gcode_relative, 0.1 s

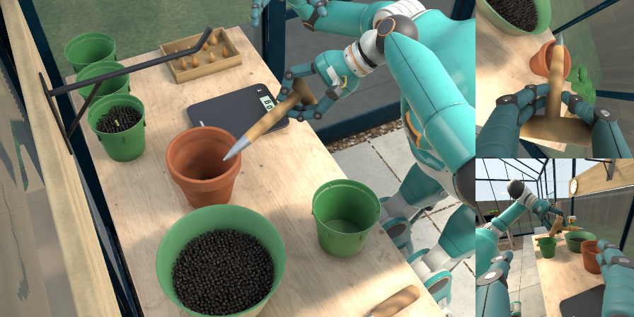R 359 -271 278, 31 95 -9, 95 -32 0, 126, tips 0 -75 146, 12 74 147, -12 74 147. L 469 -45 254, 68 -33 -66, 42 -56 71, 15, tips 0 17 144, 12 -15 145, -12 -16 146. Camera 826 646 1004, -22 -61 -76, -92 39 -5

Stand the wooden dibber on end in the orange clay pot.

T2 G91 G1 X7.9 Y-3.7 Z8.0 A-3.6 B2.1 C0.7 S0.5
